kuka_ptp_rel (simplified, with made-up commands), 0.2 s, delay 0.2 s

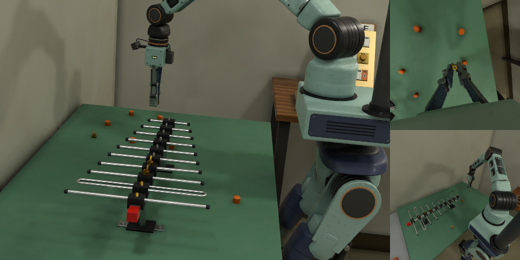R joints 43 57 15 76 -18 49 -18, 533 -338 81, 1 -2 -100, -8 -100 2, 13. Torso joints 398. Base. Camera 275 1578 658, 6 -94 -33, -99 -9 8

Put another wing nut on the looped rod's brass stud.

PTP_REL {A1 -2.60, A2 -5.02, A3 1.53, A4 7.53, A5 -0.50, A6 -2.13, A7 -0.03}
GRIP(0.0)
